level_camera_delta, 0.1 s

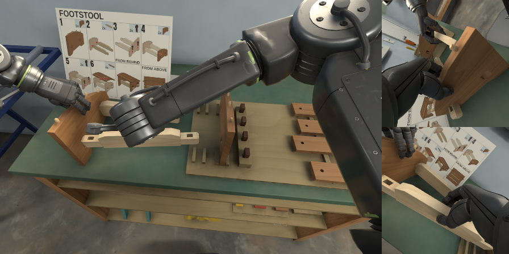R -135 403 294, -20 98 0, -1 0 100, 17, tips 13 23 104, 21 53 105, 6 53 105, -8 35 47, -18 35 42. L -315 392 370, 4 97 26, -99 1 12, 13, tips 12 -25 104, 19 -50 106, 5 -50 105, -9 -36 47, -18 -36 42. Base. Head -4 51. Camera 1274, 0 79 62, 100 0 0

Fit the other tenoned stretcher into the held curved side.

R491537503500512500486t502517494i498492497m499490496r500499501l500500500 L499503501500500500488t501480493i498512496m500509496r500501500l500500500 B500500500
